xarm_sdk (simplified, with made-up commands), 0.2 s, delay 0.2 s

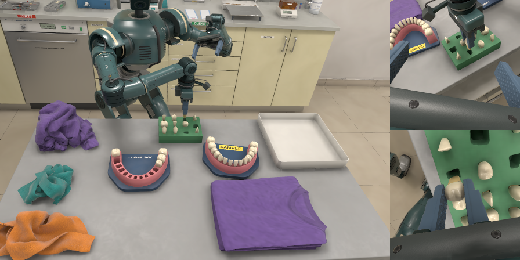R 425 -113 94, 1 1 -100, 70 -71 0, 23. L 372 73 276, 36 -82 -44, -90 -18 -39, 110. Base. Camera 1112 -986 870, -45 64 -62, 77 63 8
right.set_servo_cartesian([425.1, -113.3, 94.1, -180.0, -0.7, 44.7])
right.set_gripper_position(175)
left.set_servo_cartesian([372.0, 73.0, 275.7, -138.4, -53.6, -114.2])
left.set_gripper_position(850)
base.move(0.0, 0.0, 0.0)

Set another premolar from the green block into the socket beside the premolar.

right.set_servo_cartesian([449.9, -174.7, 148.4, -180.1, -0.7, 55.6])
right.set_gripper_position(0)
left.set_servo_cartesian([371.9, 72.9, 275.4, -138.4, -53.6, -114.2])
base.move(0.1, -0.1, 0.0)
